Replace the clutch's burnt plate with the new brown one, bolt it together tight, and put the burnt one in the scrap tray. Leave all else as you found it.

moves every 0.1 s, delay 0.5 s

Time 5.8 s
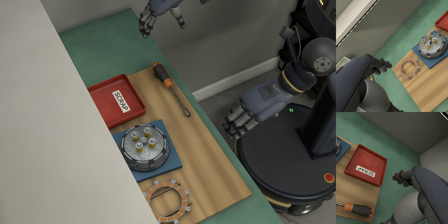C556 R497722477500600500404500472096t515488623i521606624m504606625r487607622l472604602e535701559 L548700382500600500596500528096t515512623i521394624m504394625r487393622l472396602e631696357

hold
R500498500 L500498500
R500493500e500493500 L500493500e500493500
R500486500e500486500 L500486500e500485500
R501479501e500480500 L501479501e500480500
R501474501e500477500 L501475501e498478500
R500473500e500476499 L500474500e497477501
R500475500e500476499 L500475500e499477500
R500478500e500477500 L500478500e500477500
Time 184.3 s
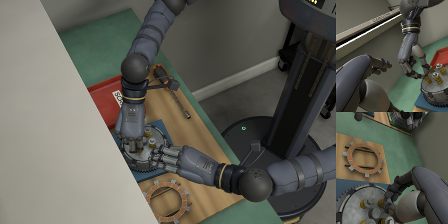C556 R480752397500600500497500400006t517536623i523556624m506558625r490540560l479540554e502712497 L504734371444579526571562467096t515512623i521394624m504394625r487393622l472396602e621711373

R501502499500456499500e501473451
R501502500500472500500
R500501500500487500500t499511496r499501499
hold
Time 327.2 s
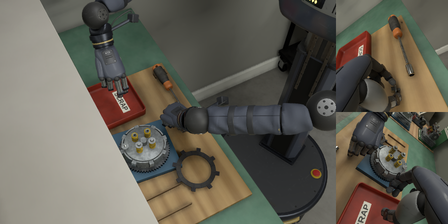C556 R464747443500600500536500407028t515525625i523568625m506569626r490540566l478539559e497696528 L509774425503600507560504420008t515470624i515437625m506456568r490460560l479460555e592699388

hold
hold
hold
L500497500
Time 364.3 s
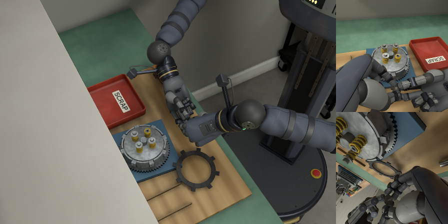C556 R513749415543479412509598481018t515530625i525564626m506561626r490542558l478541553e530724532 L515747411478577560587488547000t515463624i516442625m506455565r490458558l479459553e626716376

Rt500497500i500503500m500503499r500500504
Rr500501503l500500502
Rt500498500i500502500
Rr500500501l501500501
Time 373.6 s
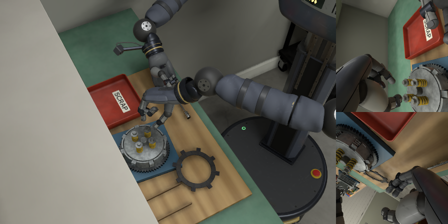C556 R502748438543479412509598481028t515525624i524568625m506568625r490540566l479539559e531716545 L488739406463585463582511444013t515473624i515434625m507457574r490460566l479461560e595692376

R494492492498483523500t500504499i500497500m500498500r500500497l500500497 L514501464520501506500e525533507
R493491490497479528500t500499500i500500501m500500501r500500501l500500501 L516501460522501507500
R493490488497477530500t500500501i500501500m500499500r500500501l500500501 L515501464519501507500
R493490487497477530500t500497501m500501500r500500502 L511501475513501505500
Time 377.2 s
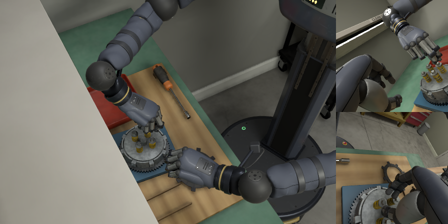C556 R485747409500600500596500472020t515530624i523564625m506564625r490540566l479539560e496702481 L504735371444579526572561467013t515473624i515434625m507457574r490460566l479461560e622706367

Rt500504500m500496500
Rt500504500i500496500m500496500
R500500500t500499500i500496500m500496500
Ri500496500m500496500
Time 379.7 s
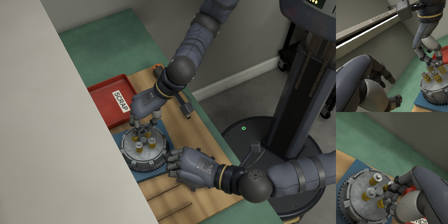C556 R485752410501600500402501481005t513537623i524556624m506558625r490543557l478542552e531731488 L504735371444579526571562467013t515473624i515434625m507457574r490460566l479461560e622706367

R500499501500443500500
R501499501500439499500e465484553
R501499500499438499500l500500501
R500500500499439499500t501499500i500501501m500501500r500500502
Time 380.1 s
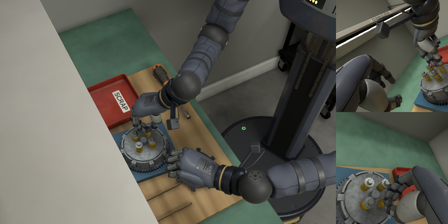C556 R485752409500600500401500512008t512535623i523558624m506560625r491542558l478542552e534731479 L504735371444579526571562467013t515473624i515434625m507457574r490460566l479461560e622706367

R499500500499440499500t501498501i500502501l501497503
R499499500499442499500r500497504l500499503
R499498500499444499500i500501500r500498504l500499502e473476491
R499498500499443499500t501499500i500501500r500499504l500500502
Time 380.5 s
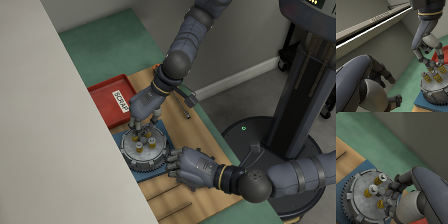C556 R485751409500600501420501439012t514533623i523560624m506562625r490542558l478542552e522728498 L504735371444579526571561467013t515473624i515434625m507457574r490460566l479461560e622706367

R500499499499442499500r500501503
R500499499499441499500r500500502l500500502
R501500499499443499500t500505500i500496500m500495500r500500502l501499503
R500500499499454500500t500504500
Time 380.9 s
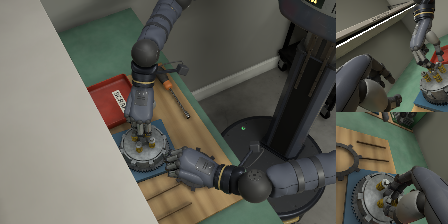C556 R485752410500600502495502400015t514532624i523561625m506563625r490542561l478540555e506715508 L504735371444579526572561467013t515473624i515434625m507457574r490460566l479461560e622706367

R500501499500472500500t500504500m500495500
R500501500500499500500t500501500i500500501m501500500
R500501501500523500500t500505499i500499500m500498499r500500499
R500502502501543500500t500511497i499496499m500496498r500500497l500500498
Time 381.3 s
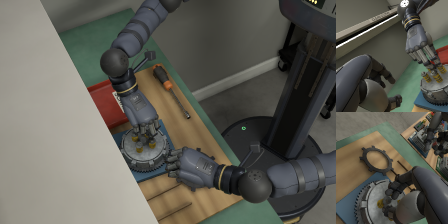C556 R485752410500600501571501430017t515531624i523562625m506563625r490541565l478540557e498708495 L504735371444579526572561467013t515473624i515434625m507457574r490460566l479461560e622706367

R500502501501555500500t501508497i500497498m500497498
R501501501500559500500t502507498i500497499m500496499r500500497l501500497
R502501500499559500500r500500497e526525537
R501501500500559500500t502508498l500501498e533530524
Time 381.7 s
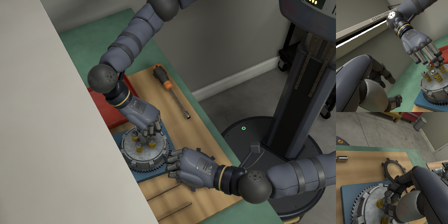C556 R485752409500600500593500463009t516534625i524559625m506558625r490540566l479539559e497704484 L504735370444579526572561467013t515473624i515434625m507457574r490460566l479461560e622706367

R501502500500559500500t502509498i499498500m499494498r500500497l500501498
R501502500500560501500t502511497i499497499e536529498
R501502500500561501500t502512496i499497499m500493497r499501498l500501498
R500502499500562500500t502513496i499495499m500492497r499501498
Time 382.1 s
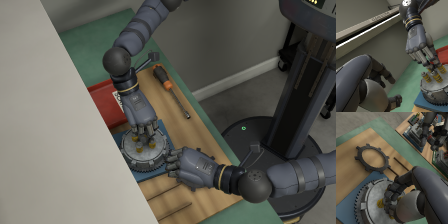C556 R485752410500600501546501411007t514536624i524557624m507559625r490540563l479539557e500710501 L504735371444579526572561467013t515473624i515434625m507457574r490460566l479461560e622706367

R500502499500562500500t503514495i499495498r500501498l500501498
R500502499500562500500e535515448
R500502499500560500500r500501498l500501498e525506447
R500502500501549500500
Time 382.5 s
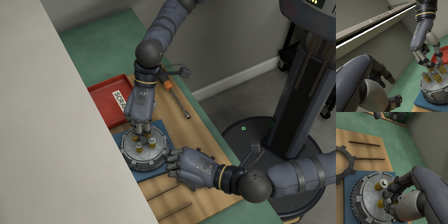C556 R485752410500600500464500407006t514536624i523556625m506558626r491540560l479540555e514722507 L504735371444579526572561467013t515473624i515434625m507457574r490460566l479461560e622706367

R500501499501535500500
R500501500500519500500r499501499
hold
R500501500500502500500
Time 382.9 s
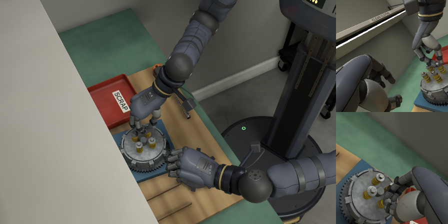C556 R485752410500600500405500469005t514536624i523555625m506558626r490541558l479541552e530731490 L504735371444579526571561467013t515473624i515434625m507457574r490460566l479461560e622706367

hold
hold
Rt502510497i499496499m500494497
R500502499t501503499i500499500m500498499
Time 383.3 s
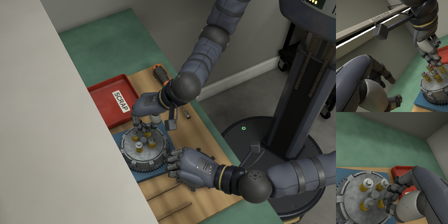C556 R485752410500600500402500522005t514537624i523556624m506558626r490542557l478542551e536731476 L504735371444579526572561467013t515473624i515434625m507457574r490460566l479461560e622706367

R499502499t500499500i500501500m500501500
Rt500498500i500503500m500502500
Rt500497500i500504500m500504500
Rt500496500i500505500m500505500
hold
Ri500501500
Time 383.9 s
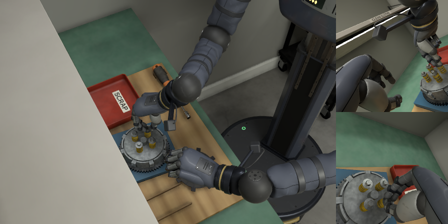C556 R485752410500600500403500523005t514537624i523556625m506558626r489543556l478542551e536731475 L504735371444579526572561467013t515473624i515434625m507457574r490460566l479461560e622706367

R500500500500498500500t501497500
R501499500500488500500
R500499500500476500500e489502526
R499499501500460500500i500501500r500498502l500499501
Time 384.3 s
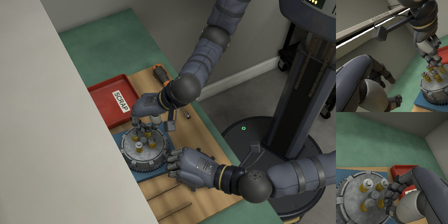C556 R485752409500600500403500523011t513534624i523559624m506562626r489543556l478542551e536731475 L504735371444579526572561467013t515473624i515434625m507457574r490460566l479461560e622706367

R499499501500446500500t501500501i500501501r500499504l500499503
R500499501499440500500i500502501
R500499501499439499500r500499506l501499506e462480551
R501500500499439499500l501499504
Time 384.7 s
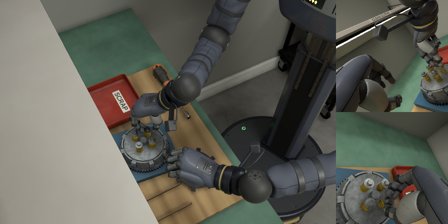C556 R485752409500600500401500517016t514531624i523561624m506563626r489543556l478542551e535731477 L504735371444579526572562467013t515473624i515434625m507457574r490460566l479461560e622706367

R500500500499439499500r500499504l501499504
R500499500499441499500
R499498500499444499500r500500502e469474498
R499499500499444499500l500500501
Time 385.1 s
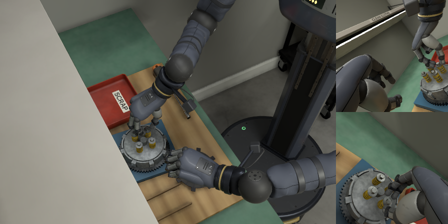C556 R485752409500600501414500449017t515530624i523562625m506562625r490541559l478541554e525730496 L504735371444579526571561467013t515473624i515434625m507457574r490460566l479461560e622706367

R499499499499443499500
R499499499499441499500
R500499499499440499500t500502500i500498500m500498500
R501500499499448500500t500506500i500495500m500495500
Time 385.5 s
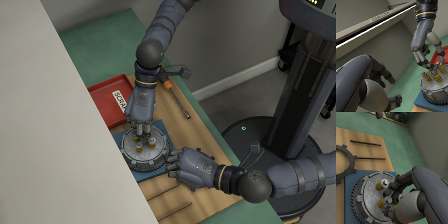C556 R485752410500600501485501401017t515531625i523562625m506563625r490540565l479539558e508717508 L504735371444579526572561467013t515473624i515434625m507457574r490460566l479461560e622706367

R500501499500462500500
R500502500501486500500t500501500i500495500m500495500
R500502500501510500500t500505498i500497499m500499499
R500502501500534500500t500508497m500499498r500500498l501500498
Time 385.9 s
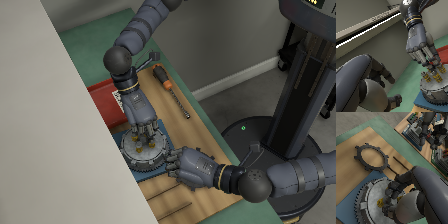C556 R485752410500600501563501422017t515531625i523562625m506563625r490540566l478539559e499709497 L504735371444579526572561467013t515473624i515434625m507457574r490460566l479461560e622706367

R499502501500551500500t500511497i499497499m500498499r500500497
R500502501500559500500i499496499l501500497
R501502501500560500500m500496500r500500497e519519544
R501503500500559500500t502509497i499495498m500496498l500501498e530527531
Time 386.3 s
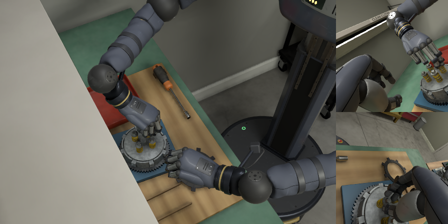C556 R485752409500600500594500466011t516533625i524559626m506558626r490540566l478539559e496704483 L504735371444579526572562467013t515473624i515434625m507457574r490460566l479461560e622706367

R501503500500559500500e534530517
R501503500500560500500t502511497i499495498m500495498r500501498l500501498
R500503500500561500500t503512497m500494498r500501497l500501498e540531490
R500503500500562500500t503513496i499495498l500501498
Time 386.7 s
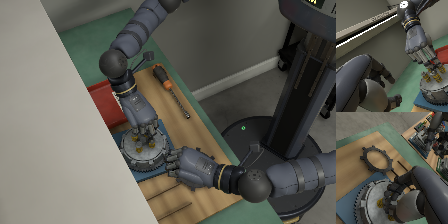C556 R485752409500600500556500417007t514536624i524558626m506558625r490540563l479539557e499709499 L504735371444579526572561467013t515473624i515434625m507457574r490460566l479461560e622706367

R500503499500563501500
R500503499500563501500t503513495i499495498m499493497r500501498l500501498
R500503499500563500500e526509450
R500503499500555500500t502507498i500497499m500496498r500500499l500500499e513500455
